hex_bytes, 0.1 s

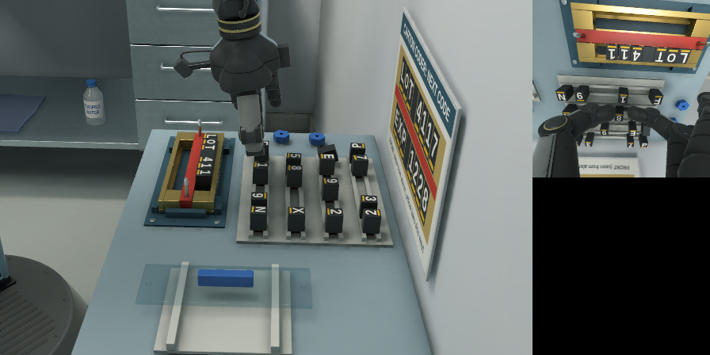R -4 484 904, 14 99 2, 1 -2 100, 17, tips 0 -21 158, 30 122 159, 0 20 161, -30 121 160. Base. Camera 572, 1 52 85, 100 -2 0

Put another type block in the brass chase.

6AE8468377FE8007EEE24800800800800800800800800800800800800800800800
